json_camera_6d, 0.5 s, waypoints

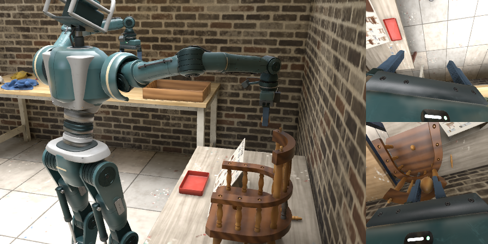R 307 -3 1296, 0 95 32, 29 -30 91, 29. L -282 -324 1891, 0 95 32, -83 -18 53, 110. Base. Camera 965, 0 -95 -32
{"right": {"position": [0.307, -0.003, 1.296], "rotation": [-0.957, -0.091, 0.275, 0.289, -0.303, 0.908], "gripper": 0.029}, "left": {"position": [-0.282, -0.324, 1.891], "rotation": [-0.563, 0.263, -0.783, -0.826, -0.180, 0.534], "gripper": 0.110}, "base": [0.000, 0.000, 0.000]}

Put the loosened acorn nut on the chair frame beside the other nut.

{"right": {"position": [0.227, 0.004, 1.283], "rotation": [-0.978, -0.067, 0.197, 0.208, -0.308, 0.928], "gripper": 0.000}, "left": {"position": [-0.281, -0.324, 1.891], "rotation": [-0.563, 0.263, -0.783, -0.826, -0.180, 0.534], "gripper": 0.110}, "base": [0.000, 0.000, 0.000]}
